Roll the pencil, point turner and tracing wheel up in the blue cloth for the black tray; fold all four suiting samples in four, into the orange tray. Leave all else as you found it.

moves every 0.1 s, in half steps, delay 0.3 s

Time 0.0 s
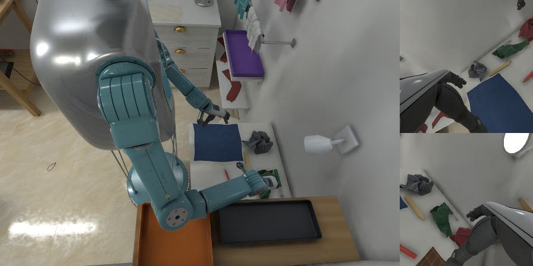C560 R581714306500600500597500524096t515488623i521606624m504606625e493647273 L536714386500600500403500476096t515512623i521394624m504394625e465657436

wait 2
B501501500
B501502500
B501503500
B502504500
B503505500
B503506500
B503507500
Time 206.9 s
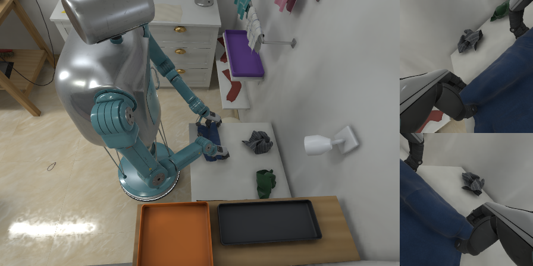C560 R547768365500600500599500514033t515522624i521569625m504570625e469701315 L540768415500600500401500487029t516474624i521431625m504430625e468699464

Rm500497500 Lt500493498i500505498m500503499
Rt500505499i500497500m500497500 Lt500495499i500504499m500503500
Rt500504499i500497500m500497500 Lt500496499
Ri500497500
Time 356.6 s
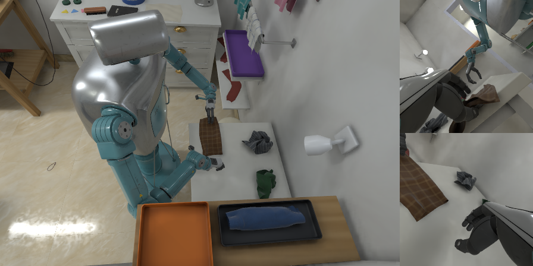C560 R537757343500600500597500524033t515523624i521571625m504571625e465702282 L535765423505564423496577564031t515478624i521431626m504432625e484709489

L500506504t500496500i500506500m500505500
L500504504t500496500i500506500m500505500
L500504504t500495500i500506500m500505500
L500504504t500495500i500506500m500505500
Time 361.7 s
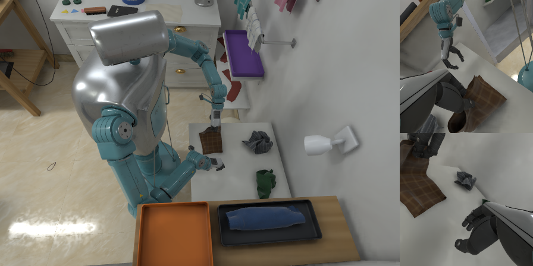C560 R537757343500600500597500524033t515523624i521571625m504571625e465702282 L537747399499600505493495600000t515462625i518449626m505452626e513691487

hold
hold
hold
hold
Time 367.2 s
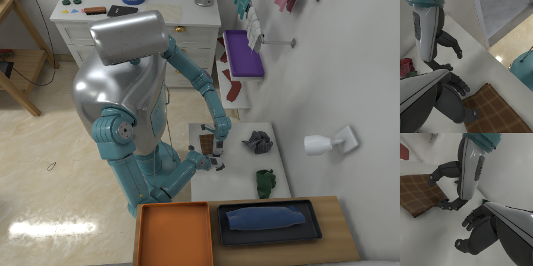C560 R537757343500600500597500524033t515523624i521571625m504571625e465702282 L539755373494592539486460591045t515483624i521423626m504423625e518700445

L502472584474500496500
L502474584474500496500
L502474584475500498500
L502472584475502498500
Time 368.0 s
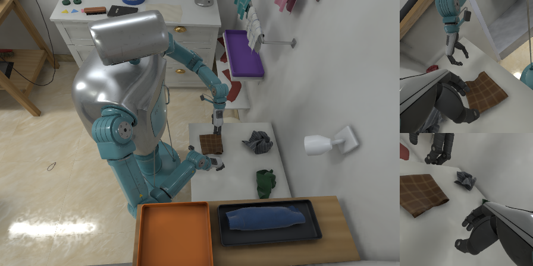C560 R537757343500600500597500524033t515523624i521571625m504571625e465702282 L540743403499600504485496599045t515483624i521423626m504423625e502699488

hold
L500500500
L498498496498500501500
L494494487491504500500
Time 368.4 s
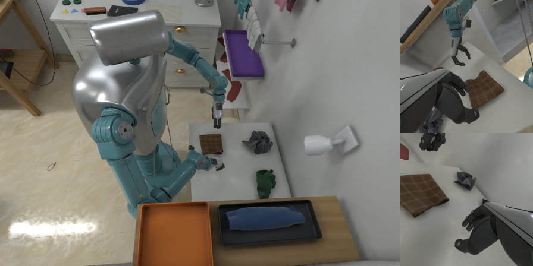C560 R537757343500600500597500523033t515523624i521571625m504571625e465702282 L540742407500600500485500599045t515483624i521423626m504423625e501699491

L487486475482506499500
L482478464474508501500e493504503
L479468452465510500500e491504504
L478454446455510498500e484508503
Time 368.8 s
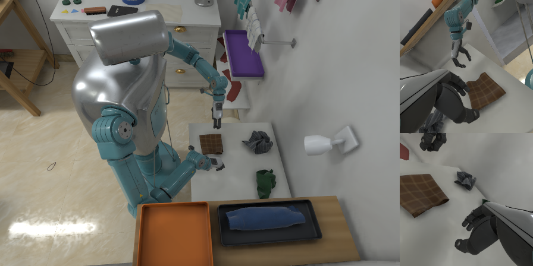C560 R537757343500600500597500524033t515523624i521571625m504571625e465702282 L539740404500600494487506599045t515483624i521423626m504423625e500699491

L479440442446506496500e477512503
L486428443440500494500e473514503
L498416451436492493500e470516502
L512406462435482491500e467516504
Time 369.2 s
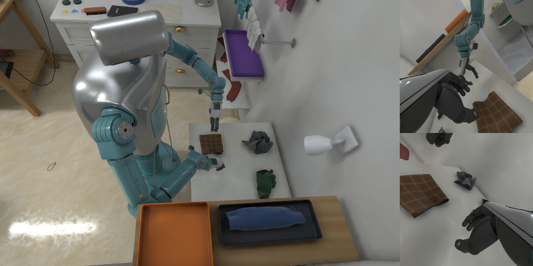C560 R537757343500600500597500524033t515523624i521571625m504571625e465702282 L534731392500593463494537593045t515483624i521423626m504423625e497701491

L529404481436468493500e463516505
L549410502439456496500e459516505
L566426526448444501500e456516504
L578450549459436507500e455516502
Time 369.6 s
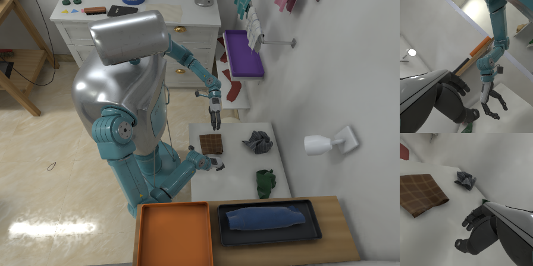C560 R537757343500600500597500524033t515523624i521571625m504571625e465702282 L537710382513567427487575565045t515483624i521423626m504423625e490704492

L583476570472430515500e454516500
L585504585486426524500e458514499
L579516590495428528500e467514495
L567528587504436533500e479514487
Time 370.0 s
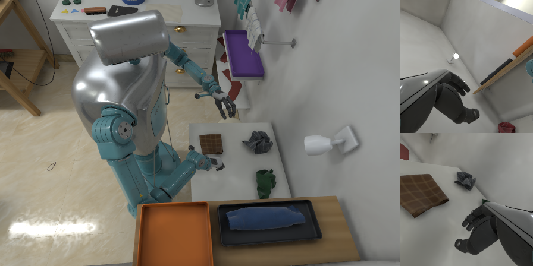C560 R537757343500600500597500524033t515523624i521571625m504571625e465702282 L554699391545545423462588529045t515483624i521423626m504423625e482706493

L552530578510444537500e490514483
L534534568514454542500e498514481
L515546559519466544500e503514481
L497560552525476546500e501512482
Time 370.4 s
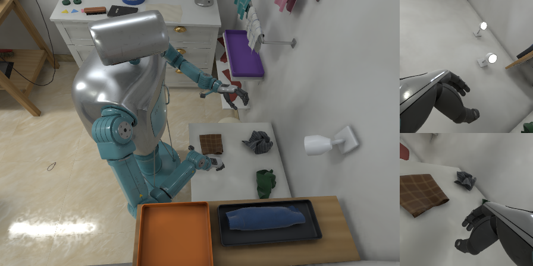C560 R537757343500600500597500523033t515523624i521571625m504571625e465702282 L569705412563562453431573503045t515483624i521423626m504423625e477709492

L482570549528484549500e500510485
L472576550531490550500e499508487
L465578548533496549500e498506490
L458572545529500546500e497504493
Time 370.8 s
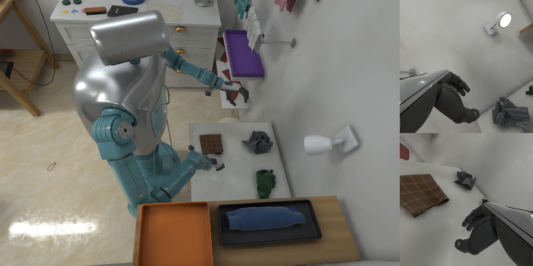C560 R537757343500600500597500524033t515523624i521571625m504571625e465702282 L567719424543587475411545501045t515483624i521423626m504423625e477711488

L456560539525502542500e496504495
L459548531520504535500e496504495
L465536524517506528500e497504497
L473524518511504519500e499502498
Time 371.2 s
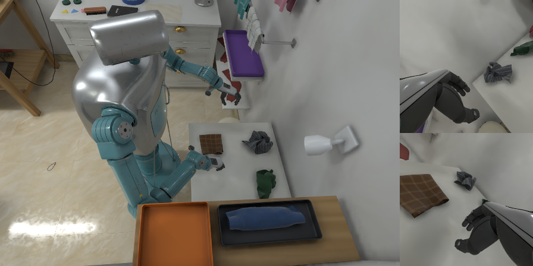C560 R537757343500600500597500524033t515523624i521571625m504571625e465702282 L558732433516598492402517507045t515483624i521423626m504423625e476712487

L485514511506502513500e499502498
hold
L498500501
hold
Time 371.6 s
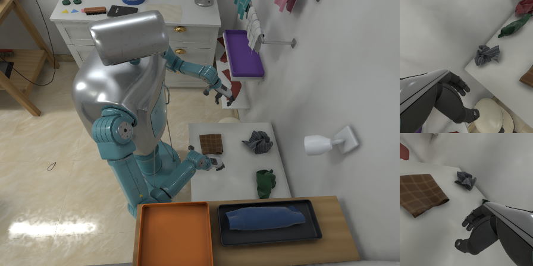C560 R537757343500600500597500524033t515523624i521571625m504571625e465702282 L552738437501600500401501511045t515483624i521423626m504423625e475713486

L500500500
R499500503t500498500i500502500m501502500
R506500528t500492500i500507500m501507500
R513498560t500487500i500512500m500513500
R519498577t500484500i500516500m500516500e539524555
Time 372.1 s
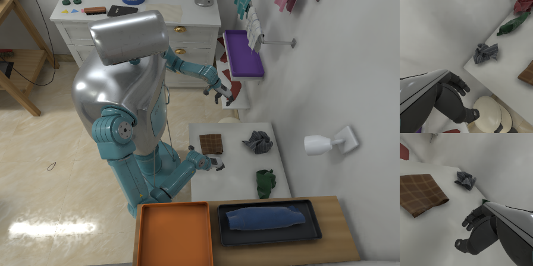C560 R537757343500600500597500523033t515523624i521571625m504571625e465702282 L552738437500600500401500511045t515483624i521423626m504423625e475713486

R519498579
R519498579
R518496581
R518496581
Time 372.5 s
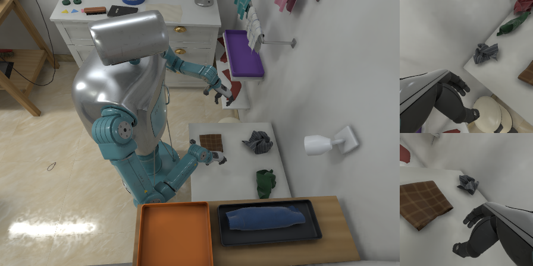C560 R540757355500600500597500524062t515509624i521585625m504586625e472707293 L552738437500600500401500511045t515483624i521423626m504423625e475713486

R518498580
R519498579
R519498577e531500565
R513498553
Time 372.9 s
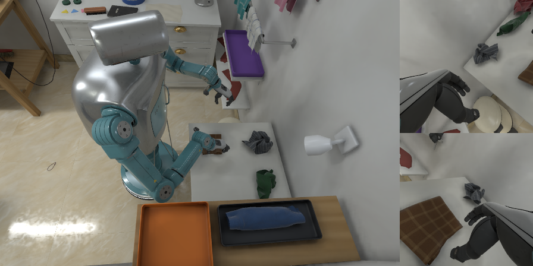C560 R544756372500600500597500523069t515505624i521589625m504589625e479711308 L552738437500600500401500511045t515483624i521423626m504423625e475713486

R505498522
hold
hold
R502500499502486499500
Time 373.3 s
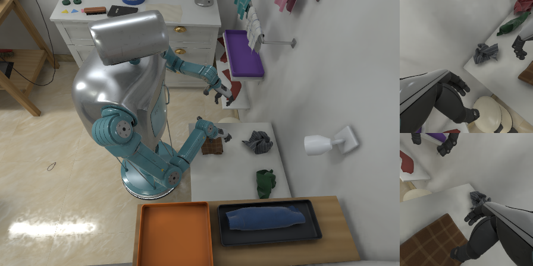C560 R547756386500600500597500523069t515505624i521589625m504589625e484711318 L552738437500600500401500511045t515483624i521423626m504423625e475713486

R503502501500472500500
R504502498500466500500
R504502500500466500500
R504502500500466500500
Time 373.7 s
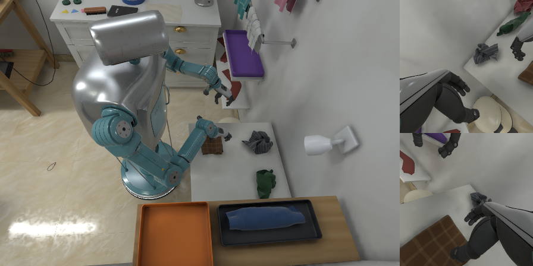C560 R547756386500600500595500530069t515505624i521589625m504589625e484710316 L552738437500600500401500511045t515483624i521423626m504423625e475713486

R506500499500466500500
R504502500502466499500
R504502500502466499500
R504502500500466500500
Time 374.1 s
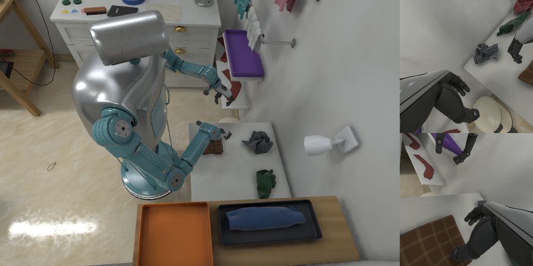C560 R548756386500600500585500553069t515505624i521589625m504589625e488706311 L552738437500600500401500511045t515483624i521423626m504423625e475713486

R504502500500468500500
R504502500500468500500
R504500500500466500500
R504502500501466502500
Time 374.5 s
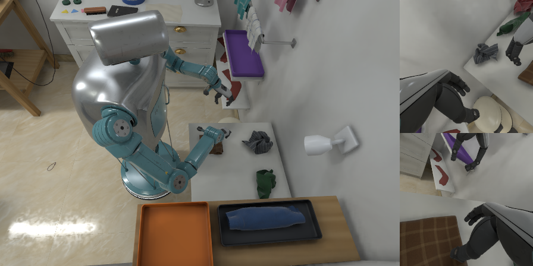C560 R549756386501600500569499572069t515505624i521589625m504589625e491702309 L552738437500600500401500511045t515483624i521423626m504423625e475713486

R504502500501466502500
R504502500500466500500
R504500500500466500500
R504502500500466500500e521480513
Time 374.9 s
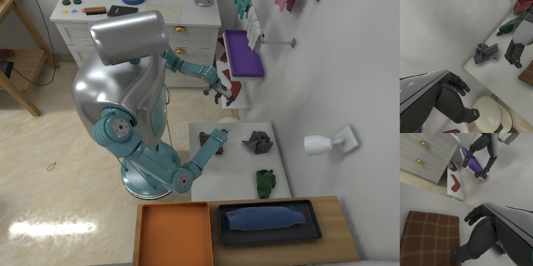C560 R550757386500600501550499587069t515505624i521589625m504589625e496697308 L552738437500600500401500511045t515483624i521423626m504423625e475713486

R504502500500466500500
R504502500500466500500
R503500501500466500500
R504500500500468500500
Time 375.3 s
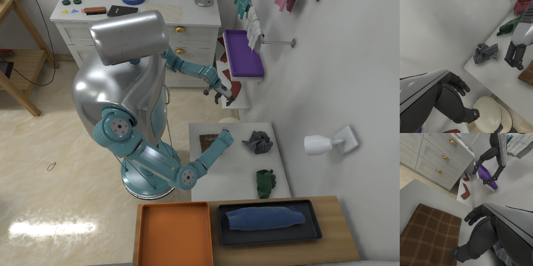C560 R551757386500600501527499596069t515505624i521589625m504589625e500693311 L552738437500600500401500511045t515483624i521423626m504423625e475713486

R504504500500470500500
R502516499500480500500
R500528500
R500534500
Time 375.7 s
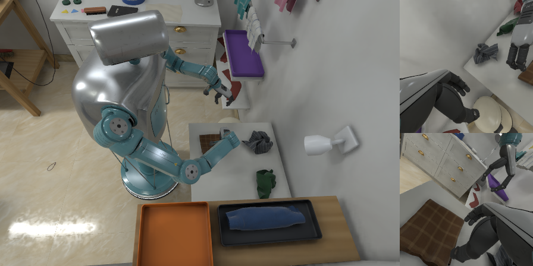C560 R552758386500600501501499600069t515505624i521589625m504589625e503692317 L552738437500600500401500511045t515483624i521423626m504423625e475713486

R500534500
R500526500
R500516500
R500512500
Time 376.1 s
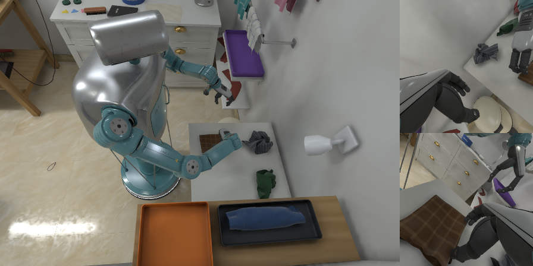C560 R552763386500600501497499600069t515505624i521589625m504589625e502694321 L552738437500600500401500511045t515483624i521423626m504423625e475713486

R500512500t501499500
hold
hold
hold
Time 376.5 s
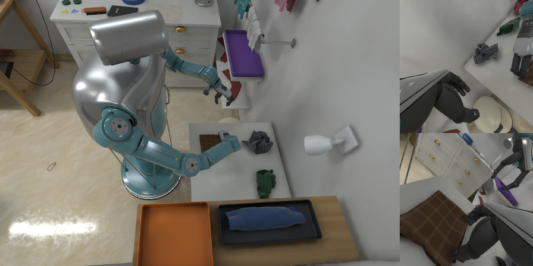C560 R552767386500600501497499600069t515505624i521589625m504589625e502695323 L552738437500600500401500511045t515483624i521423626m504423625e475713486

R500488500t500507500i500494500m500494500
R498476501t500513500i500489500m500489500
R498472501t500513500i500488500m500488500
R495474504t500511500i500488500m500488500
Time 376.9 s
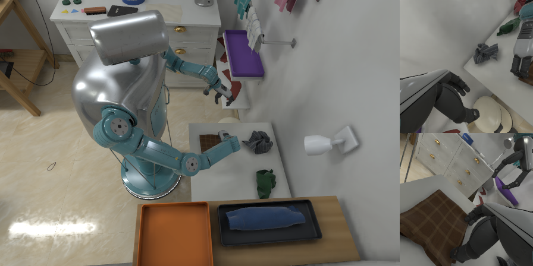C560 R552766386500600501497499600068t515505624i521588625m504588625e502695322 L552738437500600500401500511045t515483624i521423626m504423625e475713486

R487482515500498500500t500505500i500496500m500498500
R474492525t501520496i500487497m500494498
R465498531500498500500t500501500i500497500m500497500
R465500531500498500500t500502500i500497500m500498500e499502498
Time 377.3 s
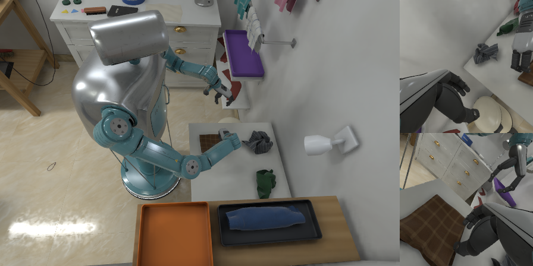C560 R550761388500600501497499600040t515519624i521574625m504574625e502694319 L552738437500600500401500511045t515483624i521423626m504423625e475713486

R465500531500496500500t501512497i500491498m500494499
R468498532t500501500i500499500m500499500
R466498532500498500500t500495501i500504501
R469498529500498500500
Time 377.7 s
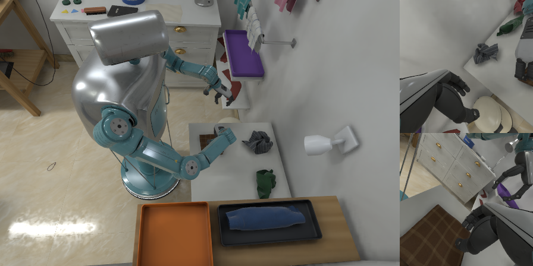C560 R543761394500600501495499600027t516527623i521568624m504571625e501694319 L552738437500600500401500511045t515483624i521423626m504423625e475713486

R479500518m500501501
hold
R498500501
hold
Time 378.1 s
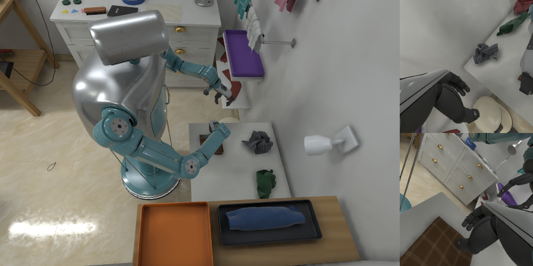C560 R537761400500600500494500600033t515523624i521571625m504571625e500696320 L552738437500600500401500511045t515483624i521423626m504423625e475713486

R500502500
R500510500
R500518500
R500524500
R498522501
R498518501
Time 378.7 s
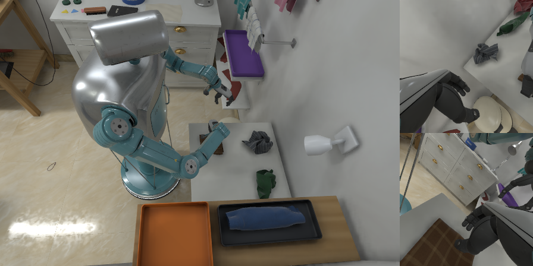C560 R537763400500600501494499600034t515523624i521571625m504571625e500697321 L552738437500600500401500511045t515483624i521423626m504423625e475713486

R500514500
R500510500
R500508500
hold
